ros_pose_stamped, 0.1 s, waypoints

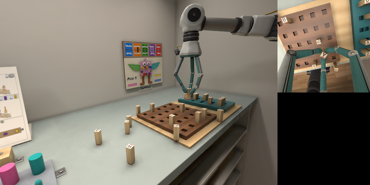R 532 -189 124, 0 0 -100, -62 -78 0, 14, tips 0 -13 198, 12 6 200, -13 6 200. Base. Camera 183 303 258, 81 -53 -23, -56 -83 -5
pose: {position: {x: 0.5322, y: -0.1891, z: 0.1243}, orientation: {x: -0.944, y: 0.330, z: 0.000, w: 0.002}}
gripper: {position: 0.0143}
thumb: {thumb_x: 0.0000, thumb_y: -0.0128, thumb_z: 0.1985}
index: {index_x: 0.0118, index_y: 0.0056, index_z: 0.1996}
middle: {middle_x: -0.0134, middle_y: 0.0065, middle_z: 0.1995}
base: {forward: 0.0000, left: 0.0000, turn_left: 0.000}

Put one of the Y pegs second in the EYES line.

pose: {position: {x: 0.5504, y: -0.2714, z: 0.1234}, orientation: {x: -0.987, y: 0.159, z: 0.002, w: 0.000}}
gripper: {position: 0.0001}
thumb: {thumb_x: 0.0000, thumb_y: -0.0114, thumb_z: 0.1986}
index: {index_x: 0.0056, index_y: 0.0036, index_z: 0.1978}
middle: {middle_x: -0.0067, middle_y: 0.0045, middle_z: 0.1980}
base: {forward: 0.0000, left: 0.0001, turn_left: 0.000}
